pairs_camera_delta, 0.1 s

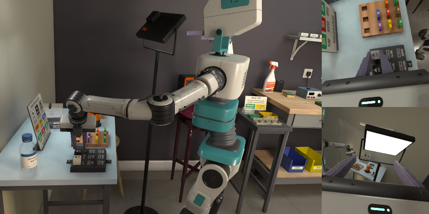R 213 -439 1651, -85 15 -50, -51 -40 76, 128. L -338 161 1126, -18 69 70, 98 4 20, 27. Base. Camera 597, 10 -94 -32

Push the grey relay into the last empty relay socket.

R: position x=-2 y=+0 z=+0 rotation rx=+0.0 ry=+0.0 rz=-0.1 | L: position x=-2 y=+17 z=+6 rotation rx=-0.4 ry=+0.1 rz=-0.3 grip=-27 | base forward=+0 left=+0 turn_left=+0.0
